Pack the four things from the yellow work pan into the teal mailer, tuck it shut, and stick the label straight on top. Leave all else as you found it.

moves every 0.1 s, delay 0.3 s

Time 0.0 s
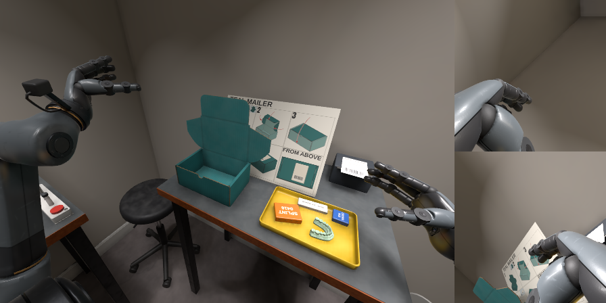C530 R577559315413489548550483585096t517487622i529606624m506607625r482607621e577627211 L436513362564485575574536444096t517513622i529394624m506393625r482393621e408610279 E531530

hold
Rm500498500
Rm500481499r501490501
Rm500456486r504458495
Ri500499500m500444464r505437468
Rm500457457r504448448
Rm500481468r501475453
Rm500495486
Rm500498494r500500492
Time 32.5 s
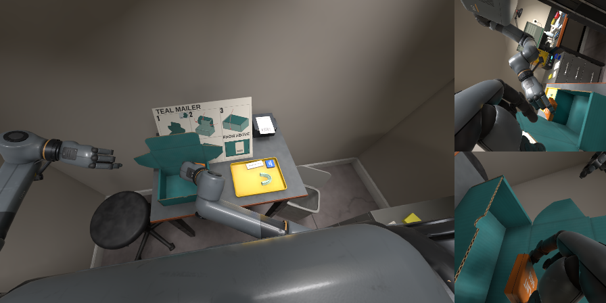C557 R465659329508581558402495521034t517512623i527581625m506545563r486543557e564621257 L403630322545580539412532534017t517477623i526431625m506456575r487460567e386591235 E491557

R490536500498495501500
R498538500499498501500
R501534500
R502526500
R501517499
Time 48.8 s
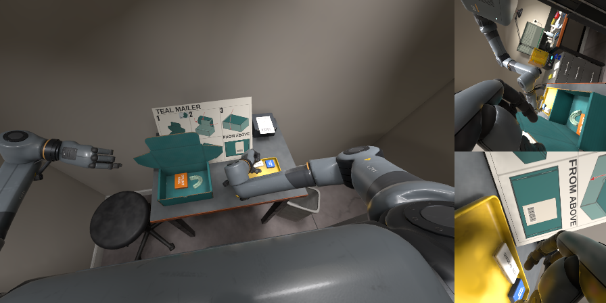C557 R535675344567573508486502599026t516517623i526576625m506544575r487540566e583594298 L403630322545580539412532534017t517477623i526431625m506456575r487460567e386591235 E491557

R500506499
R500506500
R500505500
R500505500
R500505500
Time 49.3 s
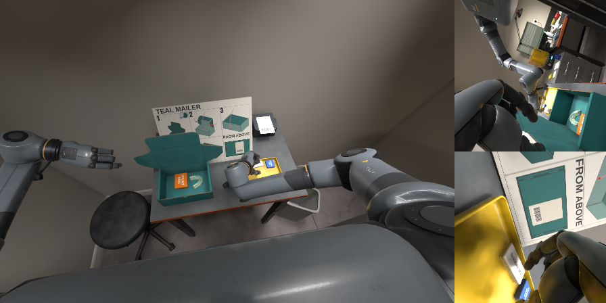C557 R534678343567574508486502599026t516517623i526576625m506544575r487540566e582595297 L403630322545580539412532534017t517477623i526431625m506456575r487460567e386591235 E491557

R500505500
R500505500
R500505500
R500500500
hold
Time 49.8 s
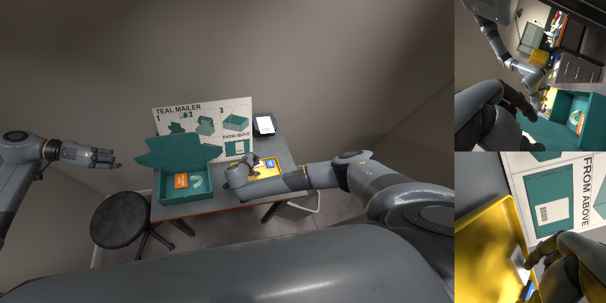C557 R534681343567574508486502599026t516517623i526576625m506544575r487540566e581596297 L403630322545580539412532534017t517477623i526431625m506456575r487460567e386591235 E491557

hold
hold
hold
Ri500501501
R501500499
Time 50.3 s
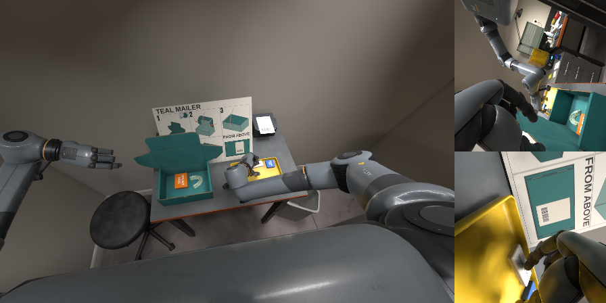C557 R534681343567574508486502599026t516517623i526576625m506544575r487540566e581597297 L403630322545580539412532534017t517477623i526431625m506456575r487460567e386591235 E491557

R501500497
R502500495i500501500
R503501492
R503501490
R503500489
R503500489i500499500
R503501490
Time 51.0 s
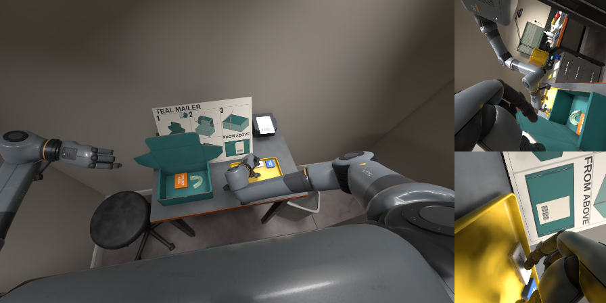C557 R535681341567574508486502599027t516517623i526577625m506544575r487540566e582597296 L403630322545580539412532534017t517477623i526431625m506456575r487460567e386591235 E491557

R503500491i500498499
R502493494
R500486499
R498487507503500501500
R497494514507500501500i500501500
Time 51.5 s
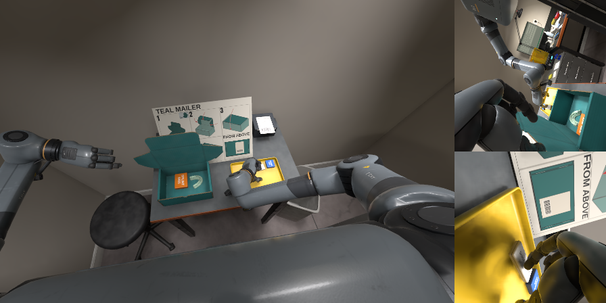C557 R536681336567574508486502599027t516517623i526577625m506544575r487540566e584597294 L403630322545580539412532534017t517477623i526431625m506456575r487460567e386591235 E491557

R496498517509500502500i500501501e494499505
R496499516509500502500
R497499510
hold
hold
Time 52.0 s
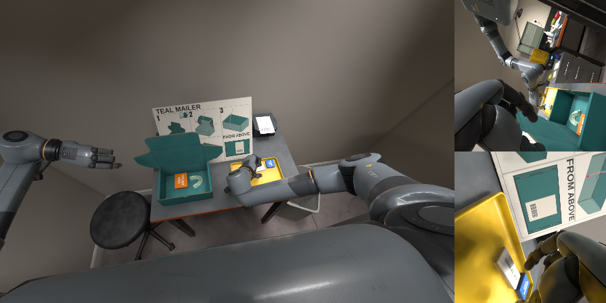C557 R535676340565574514486494599027t516517623i526576625m506544575r487540566e585596295 L403630322545580539412532534017t517477623i526431625m506456575r487460567e386591235 E491557

hold
hold
R500501500i500498499
R500503501501500500500i500499500
R500504501
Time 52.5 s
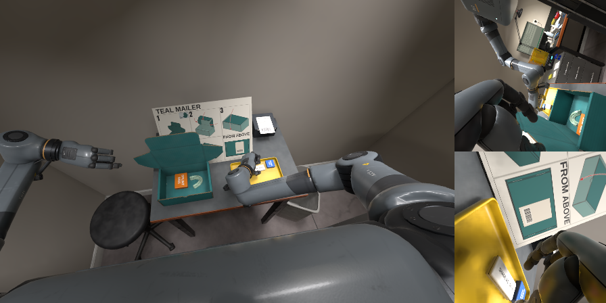C557 R534676343564574517486489598027t516517623i526576625m506544575r487540566e583596296 L403630322545580539412532534017t517477623i526431625m506456575r487460567e386591235 E491557

R500505501t501501500
R500505501500499500500
R500506501
R500506500
R500505500
